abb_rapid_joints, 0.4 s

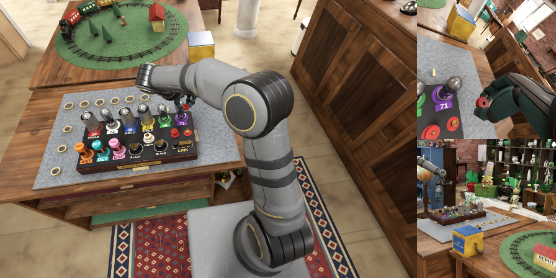R joints -9 31 30 90 124 -72 -70, 513 155 195, -1 0 -100, 61 -79 0, 19, tips 13 23 104, 18 54 106, 3 54 105. Torso joints 520. Base. Head -9 56. Camera 10 149 724, 55 -8 -83, -15 -99 0
MoveAbsJ [-8.5,31.4,29.9,89.8,124.2,-72.0,-69.9], vmax, fine, tool0;
g_MoveTo 18.9;
Set_thumb [12.8,22.5,104.5];
Set_index [18.2,53.9,105.5];
Set_middle [3.4,54.1,105.4];
Set_torso [519.6];
Set_base [0.0,0.0,0.0];
Set_head [-8.6,56.2];

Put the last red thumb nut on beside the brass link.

MoveAbsJ [-6.4,29.6,29.9,104.9,114.8,-54.6,-69.2], vmax, fine, tool0;
g_MoveTo 4.2;
Set_thumb [13.8,32.1,101.7];
Set_index [17.7,47.1,103.6];
Set_middle [3.6,50.4,104.2];
Set_base [0.0,-0.2,0.0];
